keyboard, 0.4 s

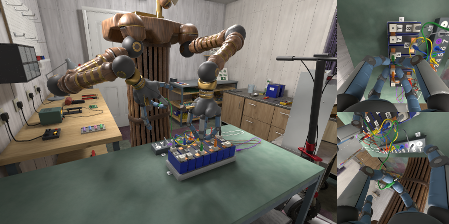R -37 242 772, 44 71 55, -78 1 62, 6, tips 0 -13 161, 115 0 177, 0 13 161, -116 0 177. L 157 343 663, 0 100 -1, -95 0 32, 28, tips 0 24 179, 23 0 179, 0 -24 179, -23 -1 179. Base. Camera 529, 0 33 94, 100 -1 0

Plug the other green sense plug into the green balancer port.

R> x6 L> a19 r51 w37 k7 e11 j4 z2 ring 0 1 -1
